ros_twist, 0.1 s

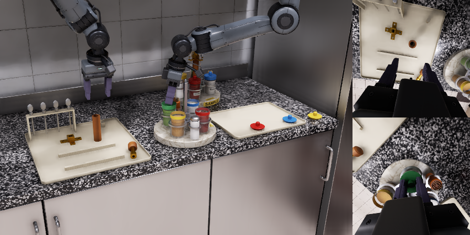R 261 102 973, 10 18 -98, 87 -50 0, 25. L 252 375 1041, 21 0 -98, 0 -100 0, 59. Base. Camera -1056 720 1522, 83 -41 -39, -44 -90 1

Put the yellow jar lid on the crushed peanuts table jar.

right_twist: {linear: {x: 0.000, y: -0.001, z: 0.081}, angular: {x: 0.00, y: 0.00, z: 0.00}}
right_gripper: {position: 0.030}
left_twist: {linear: {x: 0.000, y: 0.000, z: 0.000}, angular: {x: 0.00, y: 0.00, z: 0.00}}
left_gripper: {position: 0.059}
cmd_vel: {linear: {x: 0.000, y: 0.000}, angular: {z: 0.00}}
